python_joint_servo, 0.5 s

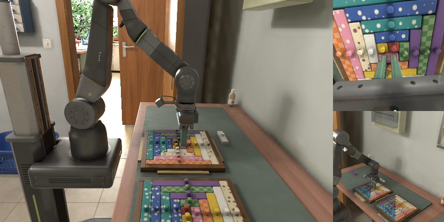R joints 6 23 106 0 50 -6, 428 -106 52, 1 0 -100, 1 100 0, 10. Torso joints 501. Base. Camera 326 -776 427, 5 93 -36, 100 -4 4
arm.servo_j([0.107, 0.402, 1.845, -0.005, 0.878, -0.098])
arm.gripper.move(0.010)
torso.move(0.501)
base.move(0.000, 0.000, 0.000)

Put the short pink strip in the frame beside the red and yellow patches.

arm.servo_j([0.110, 0.414, 1.836, 0.000, 0.893, -0.103])
arm.gripper.move(0.021)
